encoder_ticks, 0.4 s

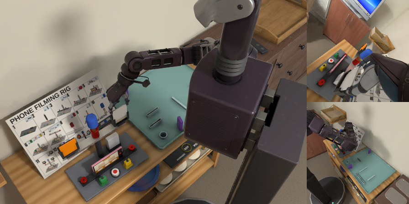R joints 32 42 -47 106 64 -63 -23, 443 -89 267, 1 0 -100, 41 91 0, 42, tips 12 1 105, 12 74 105, 6 38 52, -9 36 47, -18 35 43. Torso joints 877. Base. Camera -37 517 1184, 31 -57 -76, -89 -47 -1
2409,2523,1516,3258,2779,1333,1787,42,12,1,105,12,74,105,6,38,52,-9,36,47,-18,35,43,877,0,0,2048

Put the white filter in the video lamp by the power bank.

2399,2517,1512,3241,2775,1348,1772,27,14,20,105,14,56,104,6,38,52,-9,36,47,-18,35,43,877,0,0,2048
